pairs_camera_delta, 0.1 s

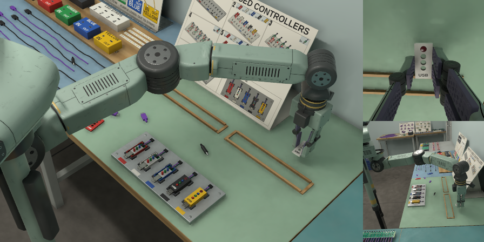R 311 60 1308, 0 72 70, 72 48 -50, 23. Base. Camera 1006, 0 -72 -69

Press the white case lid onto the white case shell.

position x=-44 y=-5 z=-8 rotation rx=-0.2 ry=-0.1 rz=+0.1 grip=-10 | base forward=+0 left=+0 turn_left=+0.0
